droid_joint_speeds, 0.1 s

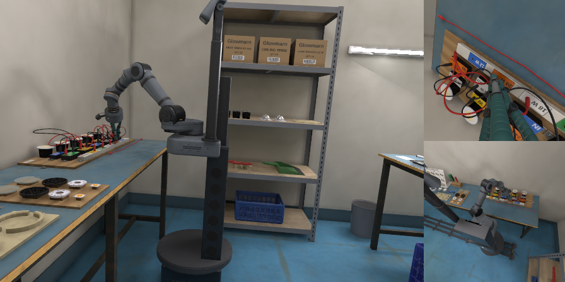R joints -60 82 37 95 -56 44 110, 539 -166 831, 11 -51 -85, -92 27 -28, 10. Torso joints 629. Base. Camera -146 1584 1124, 5 -99 -16, -100 -6 6

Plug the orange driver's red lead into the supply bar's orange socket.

[-0.03, 0.04, 0.09, -0.01, -0.05, -0.07, 0.10, 1.00, -0.002, 0.000, 0.000, 0.00]
